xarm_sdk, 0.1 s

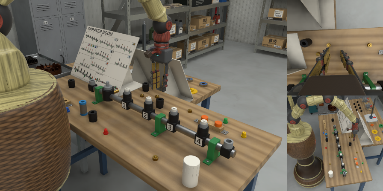R 665 79 77, -1 0 -100, 21 -98 0, 38. Base. Camera -4 -799 558, 50 75 -43, 83 -55 0
arm.set_servo_cartesian([665.3, 78.6, 76.5, -179.9, 0.7, 12.3])
arm.set_gripper_position(242)
base.move(0.0, 0.0, 0.0)

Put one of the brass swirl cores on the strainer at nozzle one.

arm.set_servo_cartesian([673.4, 104.7, 61.4, -180.0, 0.1, 12.3])
base.move(0.0, -0.1, 0.0)
